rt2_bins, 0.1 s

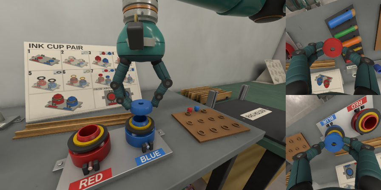R 379 -114 120, 1 -1 -100, 41 91 -1, 44, tips 0 -30 145, 12 30 146, -12 31 146. L 396 242 120, 0 1 -100, 32 95 0, 45, tips 0 30 145, 12 -32 146, -12 -31 146. Base. Head -23 20. Camera 193 -37 208, 86 -37 -34, -40 -92 0

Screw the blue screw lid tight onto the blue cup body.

0 128 129 124 128 128 128 196 128 128 128 128 128 128 128 128 128 128 128 128 128 128 128 194 128 128 128 128 128 128 128 128 128 128 128 128 128 128
